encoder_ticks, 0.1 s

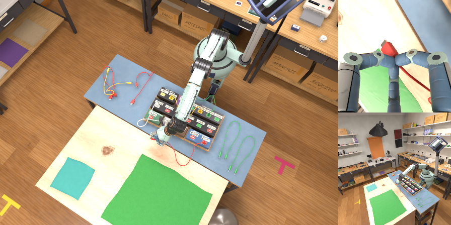R joints -8 52 47 -30 61 -92, 723 -8 95, 29 -38 -88, -29 84 -46, 1, tips 0 -7 130, 9 4 132, -8 3 131. Torso joints 255. Base. Camera 1087 271 1626, -34 -18 -92, -52 85 2
1962,2645,2578,1709,2737,1003,1,0,-7,130,9,4,132,-8,3,131,255,0,0,2048

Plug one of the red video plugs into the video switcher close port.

1974,2563,2690,1776,2674,1052,0,0,0,126,-5,-2,122,6,-3,121,255,0,0,2048
